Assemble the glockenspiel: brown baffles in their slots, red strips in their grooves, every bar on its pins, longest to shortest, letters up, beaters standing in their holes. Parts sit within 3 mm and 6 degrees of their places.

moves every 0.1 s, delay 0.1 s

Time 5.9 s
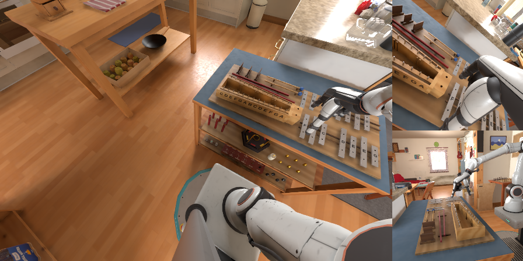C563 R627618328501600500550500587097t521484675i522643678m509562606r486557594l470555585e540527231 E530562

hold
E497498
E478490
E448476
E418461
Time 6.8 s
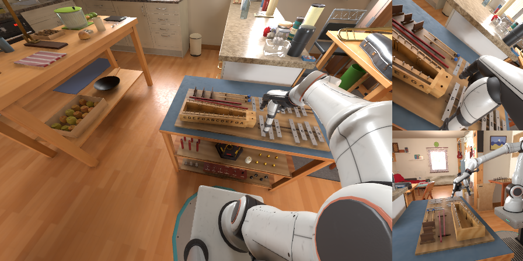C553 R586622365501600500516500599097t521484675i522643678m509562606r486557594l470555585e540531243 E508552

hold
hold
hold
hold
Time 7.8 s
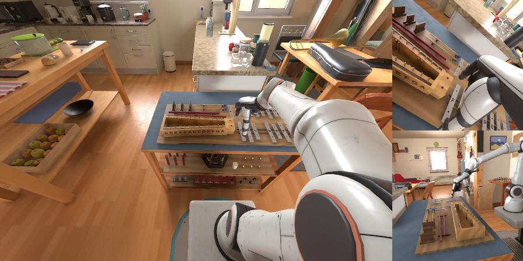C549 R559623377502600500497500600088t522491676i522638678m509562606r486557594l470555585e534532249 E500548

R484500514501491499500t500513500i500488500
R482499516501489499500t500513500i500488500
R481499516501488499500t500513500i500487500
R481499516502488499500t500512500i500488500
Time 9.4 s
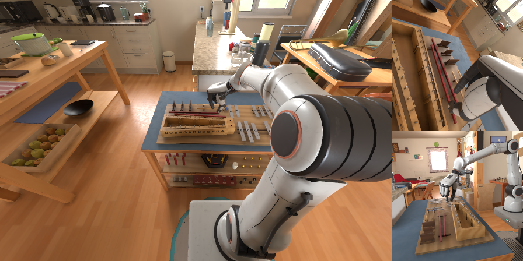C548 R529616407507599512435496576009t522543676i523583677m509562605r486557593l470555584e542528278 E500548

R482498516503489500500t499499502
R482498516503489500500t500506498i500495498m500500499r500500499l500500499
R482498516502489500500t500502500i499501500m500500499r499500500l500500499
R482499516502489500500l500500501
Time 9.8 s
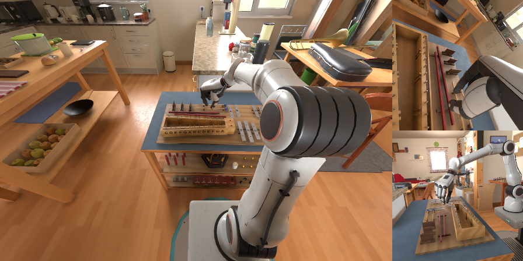C548 R521616415506599515422495563005t521546676i523584677m509562606r486557594l470555585e542530288 E500548

R481499516503488501500r500500501l500500501
R482499516503488501500
R482498516503489501500
R482498516502489501500
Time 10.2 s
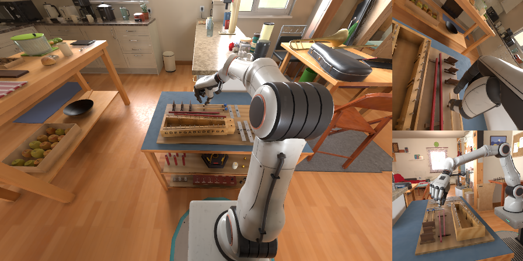C548 R513616422503598519412494547006t521546677i522585678m509562605r486557594l470555585e541534298 E500548

R482498516502489501500
R482499516503489501500
R482499516503489501500
R482499516502489501500
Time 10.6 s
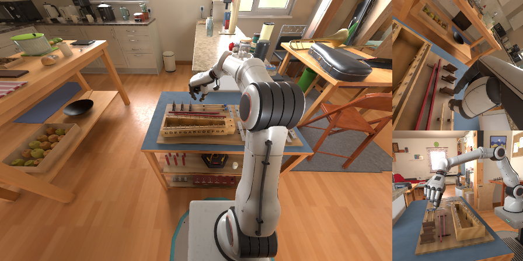C548 R504615430500597523405492531006t521546677i522585678m509562605r486557594l470555585e540539308 E500548

R482499516502488501500
R483501516503489501500
R484505515503490501500
R485510514502491501500
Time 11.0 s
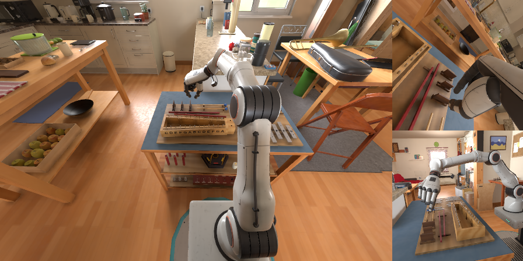C548 R495616438495597525401491514006t521546677i522585678m509562605r486557594l470555585e538548319 E500548

R490515509501494501500
R497518503
R501514500
R501509499501500501500
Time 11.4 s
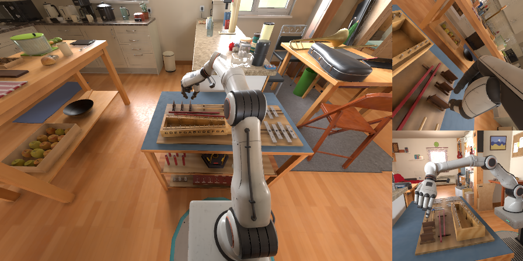C548 R491622442492596526401491504006t521546677i522585678m509562605r486557594l470555585e536555326 E500548

R501504499
hold
hold
hold
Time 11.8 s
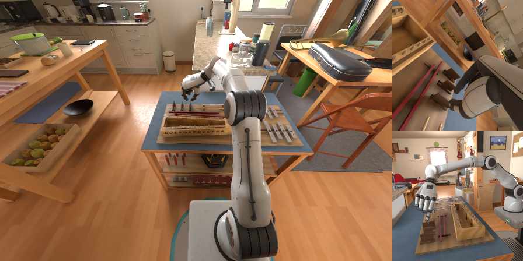C548 R491625442491596526401490504006t521546677i522585678m509562605r486557594l470555585e537555326 E500548

hold
hold
R501498498
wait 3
R502502500
R502505500
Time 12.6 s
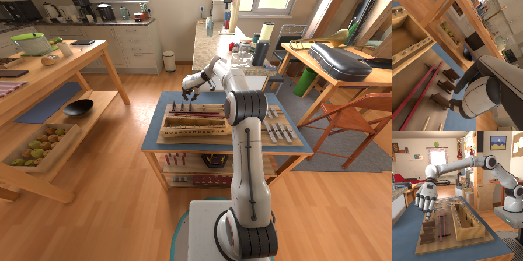C548 R491625442491596526401490504006t521546677i522585678m509562605r486557594l470555585e537555326 E500548

R502508500500501500500
R502510500
R502511500
R501511500
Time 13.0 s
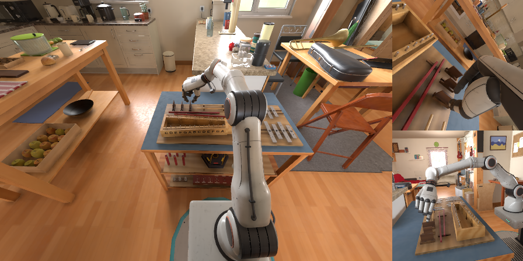C548 R492629442492596526401490505006t521546677i522585678m509562605r486557594l470555585e537555327 E500548

R500509499
R500507499
R501503499
hold
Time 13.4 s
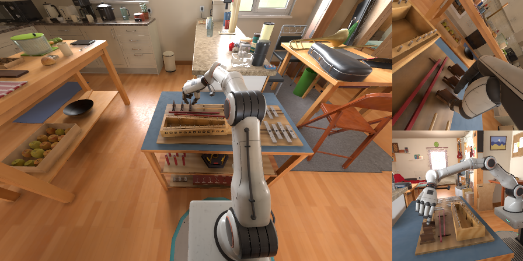C548 R492633442492596526401490505006t521546677i522585678m509562605r486557594l470555585e537556327 E500548

hold
hold
Rt500504500i500499500
Rt500506500i500496500
hold
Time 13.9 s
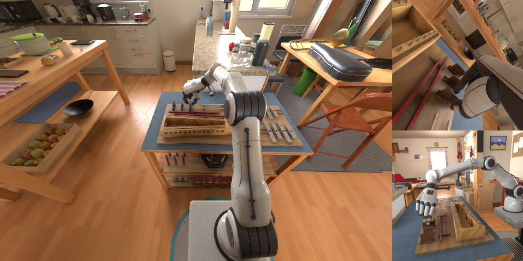C548 R492633442492596526401490505004t521548677i522585678m509562605r486557594l470555585e537556327 E500548

Rt500505500i500496500
Rt500504500i500496500
Rt500504500i501496500
Rt500504500i501496500
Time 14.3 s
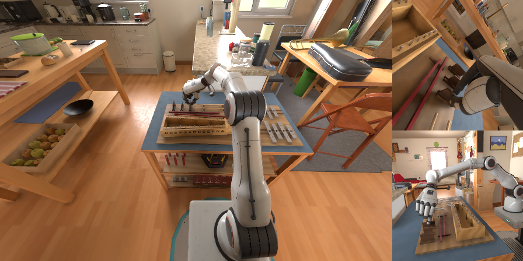C548 R492633442492596526401490505000t521554677i523580678m509562605r486557594l470555585e537556327 E500548

Rt500501500i500499500
Rt501507497i501493497m500500499r500500498l501500498
Rt501513495i502486495m500500495r500500496l501500496
Rt502518493i503482493r500500496
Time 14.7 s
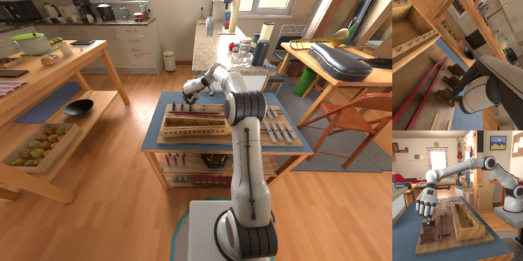C548 R492633442492596526401490505000t522556676i523578678m509562604r486557593l470555584e537556327 E500548

R500495499i503483494m500500495r500500496l501501496
R500490498m500500496r500500496l501501496
R500481496m500500496r500500496
R498473491m500500496r500501496l500501497
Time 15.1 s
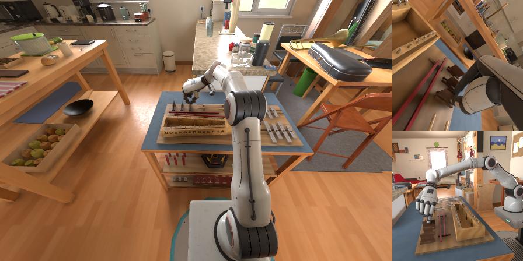C548 R492631442492596526401490505000t522557676i524577678m509562598r486557588l470556579e537555327 E500548

R495466480499500500500m500500496r500501496l500501497
R492465469m500500496r499501496l500501497
R490468461499500500500m500500496r499501496l500501497
R488475456498500500500m500501496l500501497
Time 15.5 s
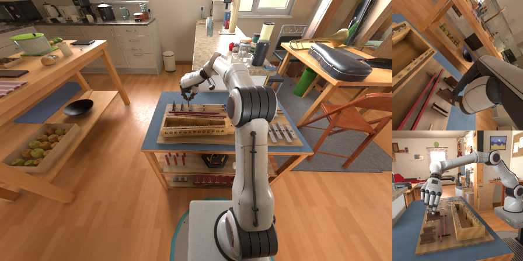C548 R489617432491596526401490505000t522557676i524577678m509563593r486558583l470558575e536547318 E500548

R487482454
R487486452497499500500m500501498r500502498l500501499
R487490450
R486495450497500499500
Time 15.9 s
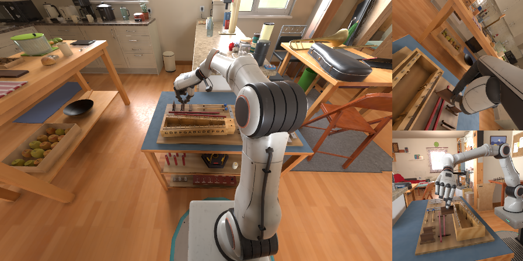C548 R483609412491597524401490505000t522557676i524577678m509564590r486559580l469559572e536536301 E500548

R488504454497500499500
R490511460497500500500
R493513473
R496512484
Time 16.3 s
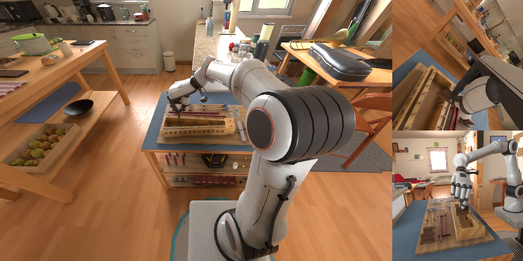C549 R475618393492597522401490506000t522557676i524577678m509564589r486560580l469559572e533535284 E500548

R499507493
R501502497
hold
hold
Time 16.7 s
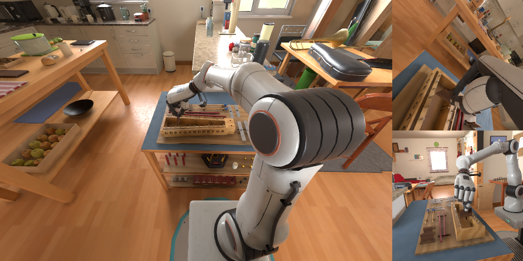C548 R477615391492597521401490506000t522557676i524577678m509564589r486560580l469559572e536529283 E500548

hold
R501501500
R501504500500501501500
R501505499501502501500
R501504499501502501500
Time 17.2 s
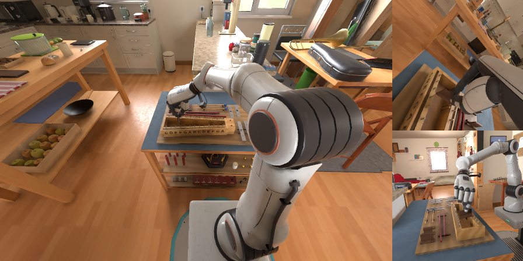C548 R477616391491597521401490507000t522557676i524577678m509564589r486560580l469559572e536529283 E500548

R500503499501501501500
R500503499
R501502499
R501501500
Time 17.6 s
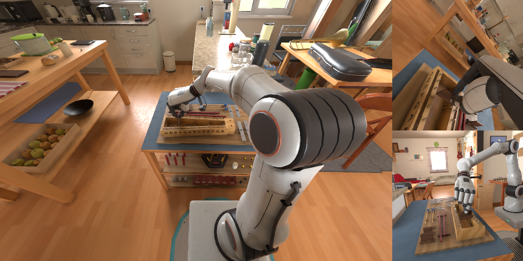C548 R477618391491597522401489508000t522557676i524577678m509564589r486560580l469559572e537529282 E500548

R501501500501500500500
R501501499
R501502498502500500500
R501502497503500500500
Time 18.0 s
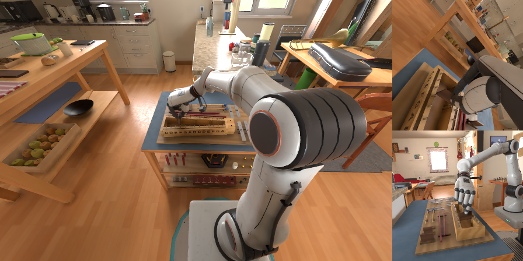C548 R477619391491597523401489508000t522557676i524577678m509564589r486560580l469559572e537529282 E500548

R500501497503500500500
R500502498503500500500
R501499499500500500500
R501499499499500500500
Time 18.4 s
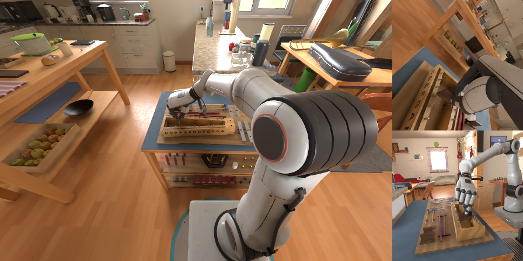C549 R474625390491596528401489508000t522557676i524577678m509564589r486560580l469559572e534534279 E500548

hold
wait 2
Rt503517494r499501499
R501499499501500500500
R501497499
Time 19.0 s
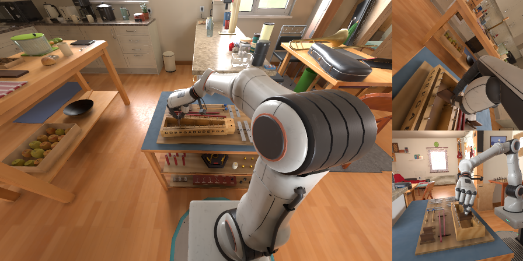C548 R477619391491596527401489507000t522557676i524577678m509564589r486560579l469559572e537528280 E500548

R500495499
R500493500
R501492499
R501494499
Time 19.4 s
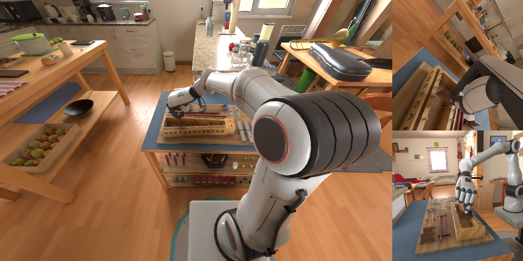C548 R477617391491596527401489507000t522557676i524577678m509564589r485561579l469559572e537528279 E500548

hold
hold
hold
R501499500498500501500
R501501501496500502500
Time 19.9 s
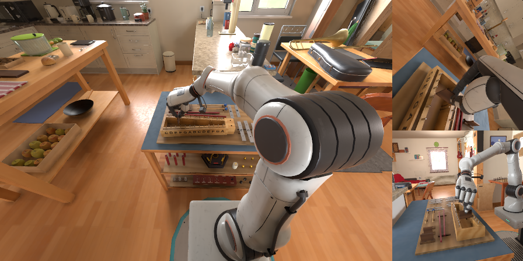C548 R477617391491596527401489507000t522557676i524577678m509564589r485561579l469559572e537528279 E500548

R501502502496500502500
R501503501
R501502500
R501502500
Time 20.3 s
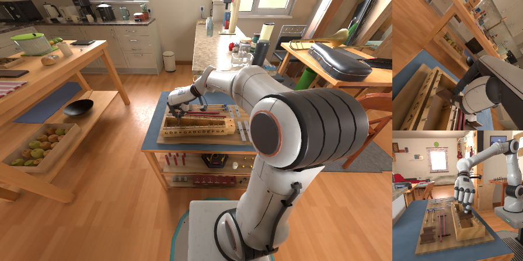C548 R477618391489597523401487508000t522557676i524577678m509564589r485561579l469559572e537529282 E500548

R501501500501501500500
R501501499
R500501498502500500500
R501501497503500500500
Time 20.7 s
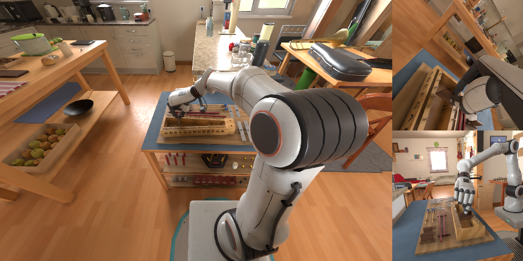C548 R477619391489597523401487509000t522557676i524577678m509564589r485561579l469559572e537529282 E500548

R501502497503500500500
R501502498503500500500
R500503498502500500500
R501504498
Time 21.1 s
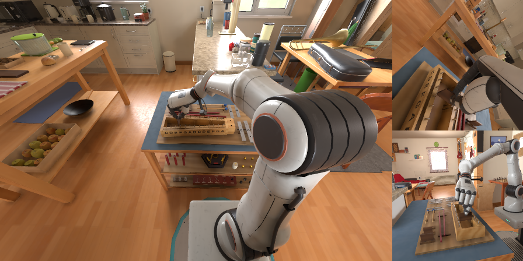C549 R474625391490596527401487509000t522557676i524577678m509564589r485561579l469559572e534534279 E500548

R501504499
R501504500
R500505499
R501505499
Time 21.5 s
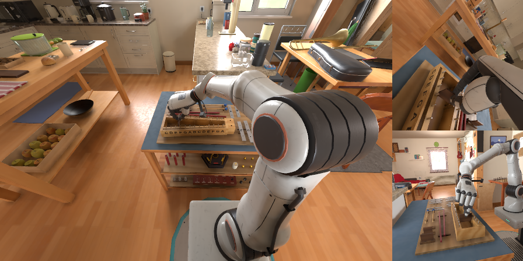C549 R474628390490595528401487508000t522557676i524577678m509564589r485561579l469559572e534534280 E500548

R501504499
R501504499
R501505499t504516494r500501500
R501505499
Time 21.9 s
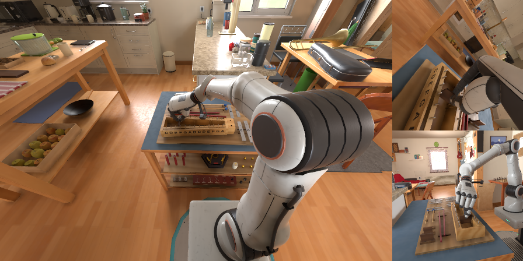C548 R477624390489595528401487508000t522557676i524577678m509564589r485561579l469559572e537528281 E500548

R500504499
R500504499
R501505499
R501505499
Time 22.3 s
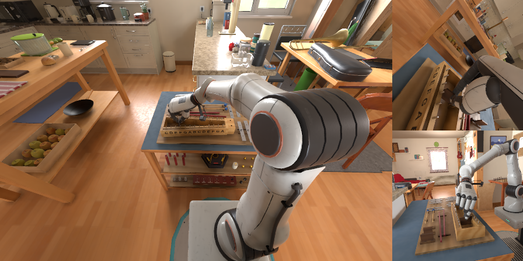C548 R477627391489595528401487508000t522557676i524577678m509564589r485561579l469560572e537529282 E500548

R501504499
R501504499
R501505499
R501505499
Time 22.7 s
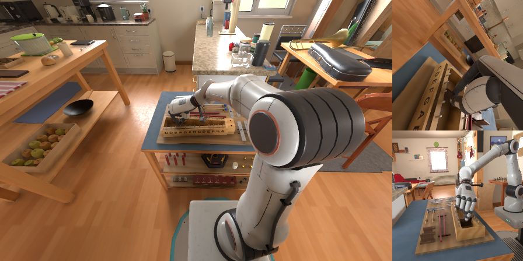C548 R477629391489595528401487508000t522557676i524577678m509564589r485561579l469560572e537529283 E500548

R501503499
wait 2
Rt503515495i502485494
Rt502507498i501493498
Rt500499500i500501500
hold
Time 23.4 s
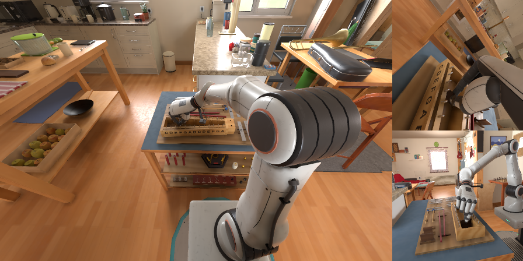C548 R477631390489595528401487508000t522556676i523577678m509564589r485561579l469560572e536529283 E500548

Rt500498500i500501500
Ri500502500
Rt501496500i500504500
Rt500493500i499508499m500497505r500497504l501497504
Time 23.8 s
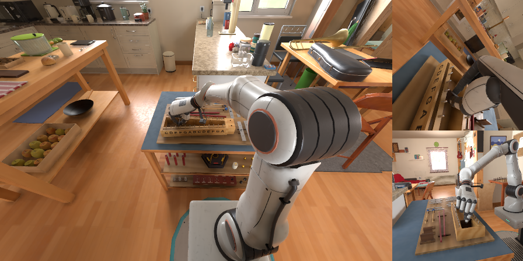C548 R477631390489595528401487508000t522554676i524580678m509564589r485561579l469560572e536529283 E500548

Ri499506500m500499505r501495506l500498504
Rm500499511r500499507l501497508
Rt500498500m500500508r500499505l501499505
R500497499i499500500m500500504
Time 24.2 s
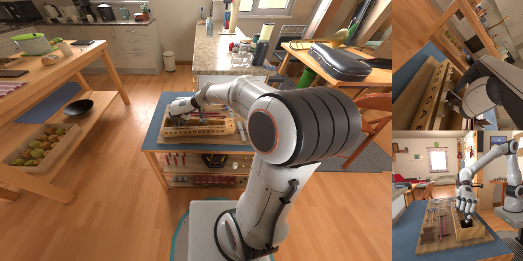C548 R477631390489595528401487508005t522548676i523587678m509562598r486558586l469556579e536529283 E500548

R500493499m500500503r500500503l501500502
R500484500m500500503r500500503l500500502
R500476502r500500503l500500503
R497473513m499500503r500500503
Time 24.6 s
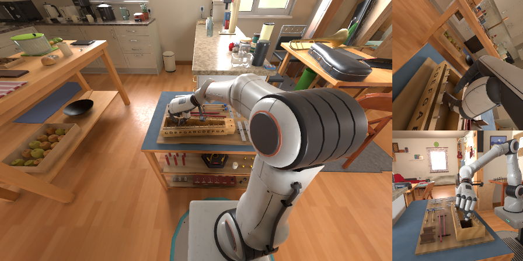C548 R477626391489595528401487508006t522547676i522587678m509562603r486557590l469556582e537529282 E500548

R492475528500499500500r500500503l501500502
R489485539500499499500
R487496545500499499500
R486504546500499500500
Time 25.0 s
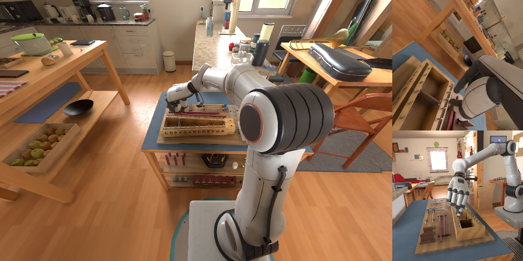C549 R471623404491596528401488507006t522547676i522587678m509561605r486557594l470556584e532536289 E500548

R486508547501499500500
R487510546501499500500
R487511546501499500500
R487511544i501500500
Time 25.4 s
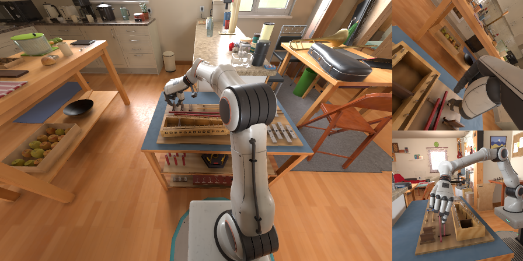C548 R467622425491596526401490505006t522547676i522587678m509562605r486557594l470556584e530541310 E500548

R488510541502499500500
R491507533
R494505523
R497501512
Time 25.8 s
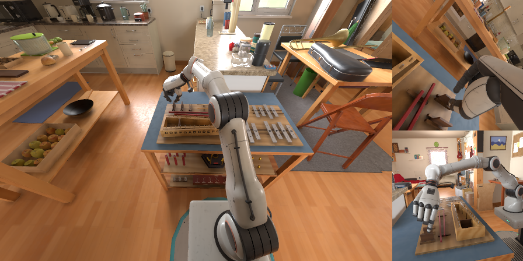C548 R462626441492596526400491504006t522547676i523587678m508562605r486557594l470556584e525557327 E500548

R499500504
Ri499500500
hold
hold
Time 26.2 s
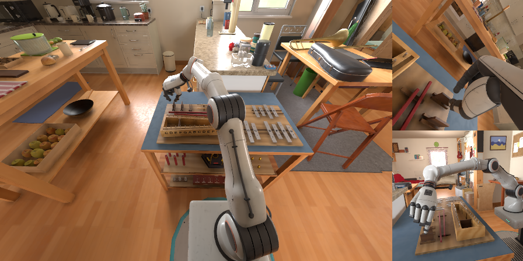C548 R461627443491596527401490504006t522547676i523587678m508562605r486557594l470556584e525561329 E500548

R501501499
R502505500500501500500
R502509500
R501511499
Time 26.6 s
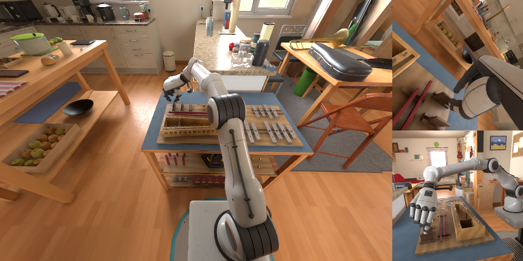C548 R462628443492596527401490505006t522547676i522587678m508562605r486557594l470556584e525560329 E500548

R501511499
R501508499
R501504499
hold
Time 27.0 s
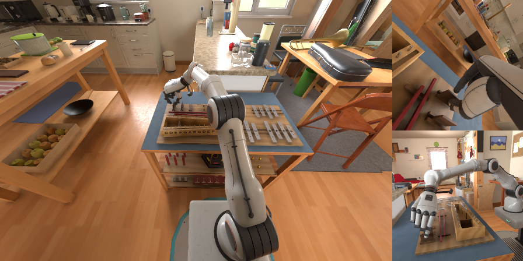C548 R462633443492596527401490505006t522547676i522587678m508562605r486557594l470556584e525561330 E500548

R501499499i501500500
Rm499500500
Ri500499500
Rt499503500i500496500
Ri500496500
Rt500503500i501495500
